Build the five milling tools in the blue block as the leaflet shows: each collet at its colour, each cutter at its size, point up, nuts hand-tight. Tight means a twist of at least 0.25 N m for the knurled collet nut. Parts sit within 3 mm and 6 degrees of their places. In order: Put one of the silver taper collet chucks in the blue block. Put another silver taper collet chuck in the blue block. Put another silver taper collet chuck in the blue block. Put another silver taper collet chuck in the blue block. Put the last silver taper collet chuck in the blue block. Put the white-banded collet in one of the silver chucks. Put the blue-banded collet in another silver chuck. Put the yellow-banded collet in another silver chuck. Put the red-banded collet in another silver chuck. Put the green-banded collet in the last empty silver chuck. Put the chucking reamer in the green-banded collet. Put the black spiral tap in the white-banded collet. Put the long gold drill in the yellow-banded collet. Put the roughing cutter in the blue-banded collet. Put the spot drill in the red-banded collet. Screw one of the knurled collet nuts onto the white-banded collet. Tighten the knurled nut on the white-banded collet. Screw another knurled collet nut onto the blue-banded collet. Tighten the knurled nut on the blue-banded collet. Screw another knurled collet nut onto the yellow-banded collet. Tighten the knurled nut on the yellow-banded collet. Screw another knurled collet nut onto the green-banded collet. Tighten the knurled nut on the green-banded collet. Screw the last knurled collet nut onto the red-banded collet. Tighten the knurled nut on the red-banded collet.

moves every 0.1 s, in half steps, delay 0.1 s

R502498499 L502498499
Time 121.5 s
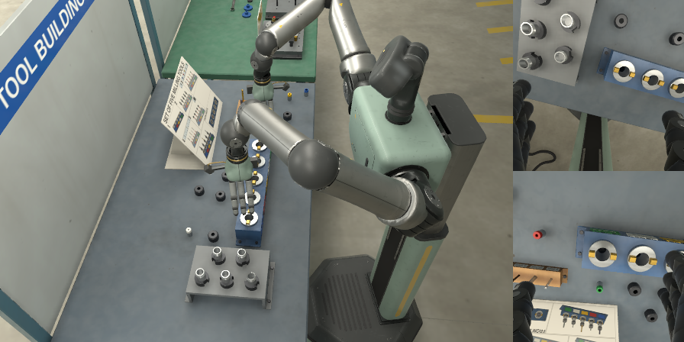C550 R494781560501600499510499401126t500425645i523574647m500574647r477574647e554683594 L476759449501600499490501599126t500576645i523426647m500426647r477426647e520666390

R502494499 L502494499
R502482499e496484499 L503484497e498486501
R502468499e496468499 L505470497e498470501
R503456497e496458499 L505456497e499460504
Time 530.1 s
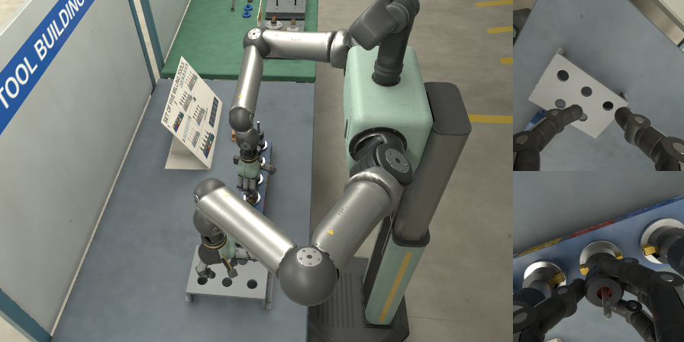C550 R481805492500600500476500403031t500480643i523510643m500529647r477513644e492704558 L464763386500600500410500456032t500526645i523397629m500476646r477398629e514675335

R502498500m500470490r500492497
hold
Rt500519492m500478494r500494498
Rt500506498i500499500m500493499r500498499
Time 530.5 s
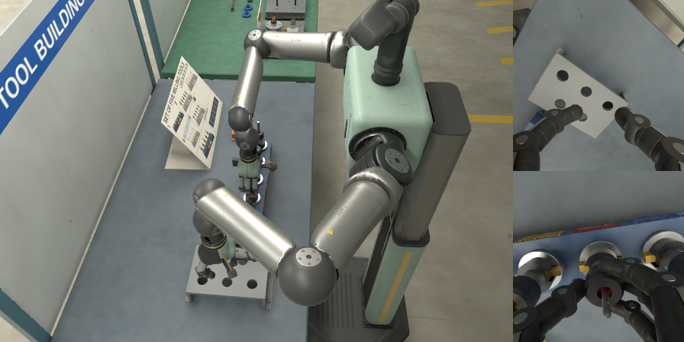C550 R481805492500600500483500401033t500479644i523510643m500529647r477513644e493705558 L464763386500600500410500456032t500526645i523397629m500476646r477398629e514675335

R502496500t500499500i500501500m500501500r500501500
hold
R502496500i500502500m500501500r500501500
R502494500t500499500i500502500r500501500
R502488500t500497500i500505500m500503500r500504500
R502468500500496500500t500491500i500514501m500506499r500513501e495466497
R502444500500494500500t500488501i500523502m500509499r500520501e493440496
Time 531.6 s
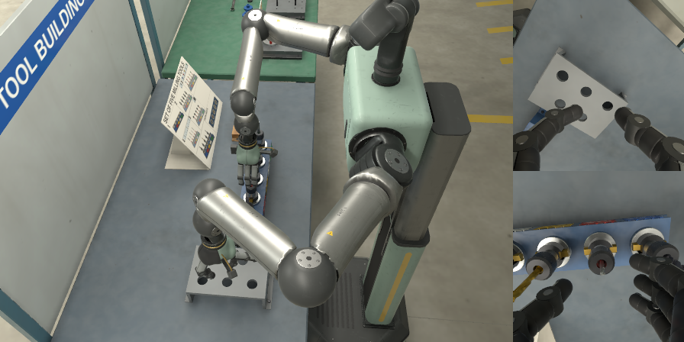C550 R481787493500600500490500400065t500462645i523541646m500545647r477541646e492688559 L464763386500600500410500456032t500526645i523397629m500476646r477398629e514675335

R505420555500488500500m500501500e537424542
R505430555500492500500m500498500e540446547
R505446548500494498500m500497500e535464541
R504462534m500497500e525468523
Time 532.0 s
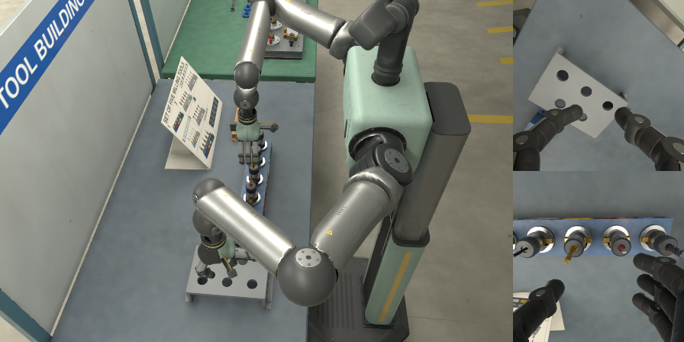C550 R481771504499600500497500400073t500456645i523543646m500547647r477543646e500673568 L464763386500600500410500456032t500526645i523397629m500476646r477398629e513675335

R504482517m500497500e512482509
R503494505500500500500e504494501
hold
hold
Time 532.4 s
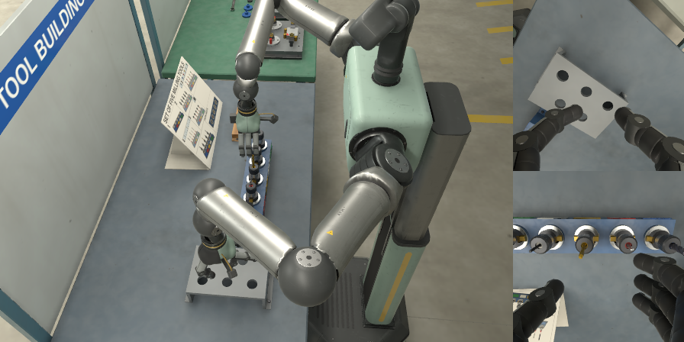C550 R482768507500600500498500400071t500455645i523543646m500544647r477543646e504668572 L464763386500600500410500456032t500526645i523397629m500476646r477398629e513675335

hold
hold
hold
hold
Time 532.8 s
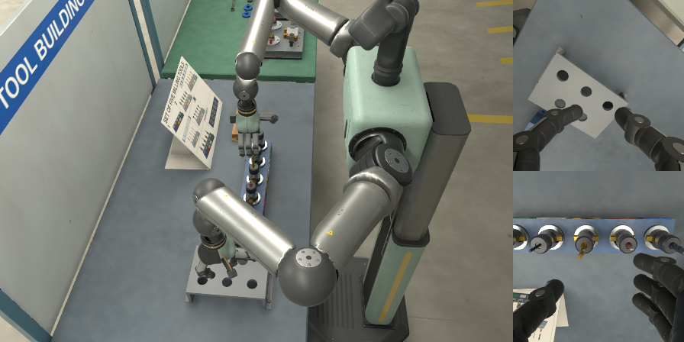C550 R482768507500600500498500400071t500455645i523543646m500544647r477543646e504668572 L464763386500600500410500456032t500526645i523397629m500476646r477398629e514675335

hold
hold
hold
hold
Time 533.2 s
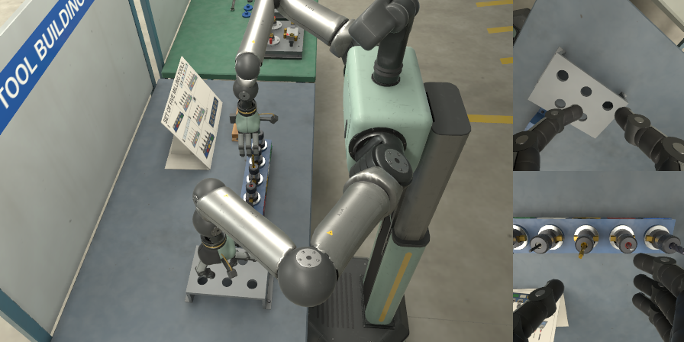C550 R482768507500600500498500400071t500455645i523543646m500544647r477543646e504668572 L464763386500600500410500456032t500526645i523397629m500476646r477398629e514675335

done
